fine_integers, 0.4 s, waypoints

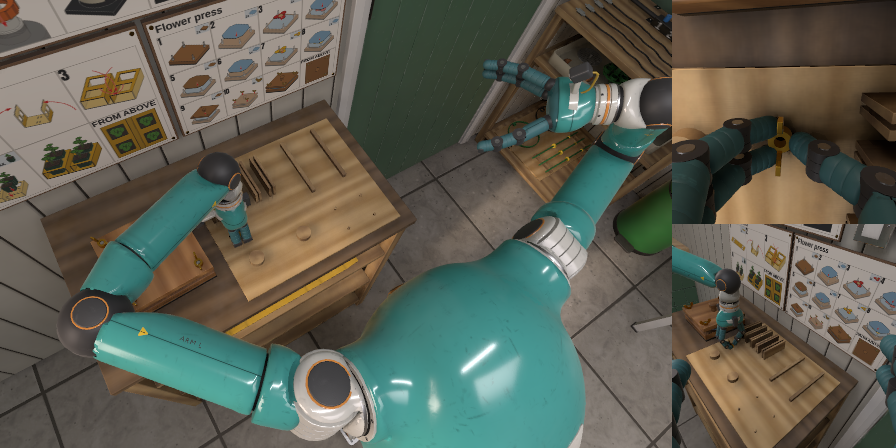R 317 -218 390, 66 67 -34, 74 -65 15, 126, tips 0 -75 146, 12 74 147, -12 74 147. L 485 195 25, -4 0 -100, 100 -7 -4, 6, tips 0 12 145, 12 -11 146, -12 -11 146. Base. Camera 83 292 892, 32 -31 -89, -54 -84 10
31706,-21757,39033,-20569,-10639,-15483,12610,0,-7489,14558,1151,7363,14674,-1151,7363,14674,48514,19531,2494,-22800,-21256,486,630,0,1219,14492,1152,-1127,14615,-1151,-1115,14629,0,0,0

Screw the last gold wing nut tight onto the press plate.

31708,-21754,39034,-20569,-10640,-15483,12610,0,-7487,14560,1151,7360,14675,-1152,7360,14675,49243,20308,7659,-22183,-22416,-4,0,0,371,14176,1151,-458,14373,-1151,-329,14332,-14,1,4
